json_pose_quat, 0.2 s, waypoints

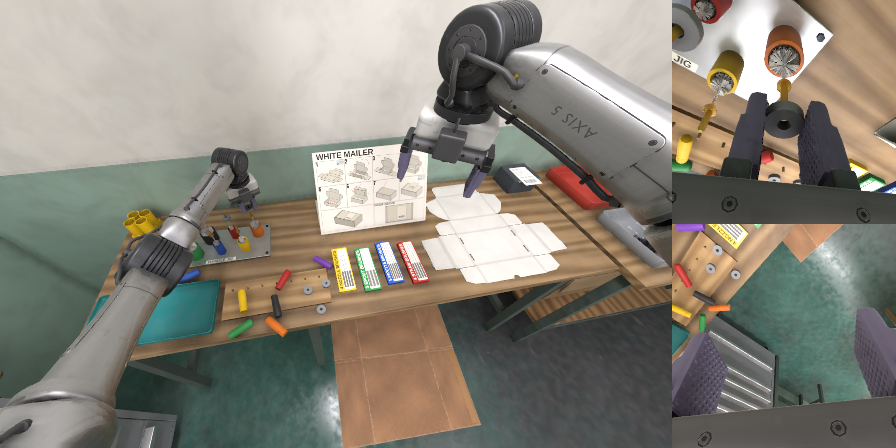R 582 19 491, 0 0 -100, 0 -100 0, 94. L 624 540 160, 0 -1 -100, 87 -50 0, 26. Camera 230 33 740, 59 27 -76, 42 -91 0
{"right": {"position": [0.582, 0.019, 0.491], "rotation": [0.000, -1.000, 0.000, 0.000], "gripper": 0.094}, "left": {"position": [0.624, 0.540, 0.160], "rotation": [0.002, 0.866, 0.499, -0.002], "gripper": 0.026}}

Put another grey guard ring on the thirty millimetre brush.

{"left": {"position": [0.625, 0.540, 0.150], "rotation": [0.002, 0.868, 0.496, -0.002], "gripper": 0.016}}
